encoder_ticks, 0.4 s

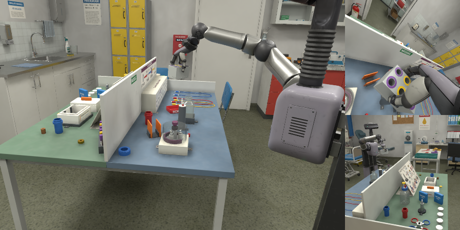R joints 126 33 68 66 -83 -71 42, 635 -171 369, -1 8 -100, 99 -16 -2, 50, tips 13 9 104, 20 72 105, 5 72 105, -8 36 47. Torso joints 818. Base. Camera -43 782 560, 56 -76 -34, -80 -60 3
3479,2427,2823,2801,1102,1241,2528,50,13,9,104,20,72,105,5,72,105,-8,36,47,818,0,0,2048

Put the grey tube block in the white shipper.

3479,2425,2823,2800,1102,1240,2527,36,15,38,98,19,56,103,5,58,102,-8,35,47,818,23,95,1956
